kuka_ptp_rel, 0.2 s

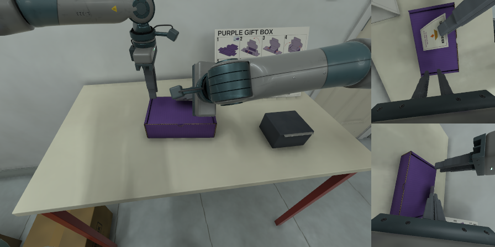R joints 101 19 -93 127 -133 76 9, 586 87 155, 67 41 -62, 63 12 77, 0. L joints 115 39 -106 100 -72 86 -21, 610 214 137, 3 0 -100, -98 -19 -3, 27. Torso joints 549. Base. Head 10 45. Camera 136 15 477, 70 12 -71, 17 -99 0

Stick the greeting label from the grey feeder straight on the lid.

R: PTP_REL {A1 -1.56, A2 -0.19, A3 -0.86, A4 1.76, A5 -2.35, A6 1.34, A7 1.57}
R: GRIP(0.0)
